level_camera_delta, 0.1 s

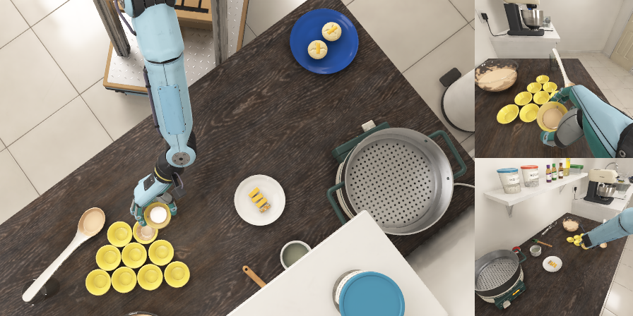R -231 1310 20, 14 83 -54, -96 -1 -27, 59, tips 15 11 124, 24 88 126, 6 82 125, -10 41 61, -21 40 55. Camera 1434, -2 99 13, 100 2 0

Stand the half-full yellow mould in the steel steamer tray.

R550444507500484500485t500503500i500498500m500498500r500500500l500500500
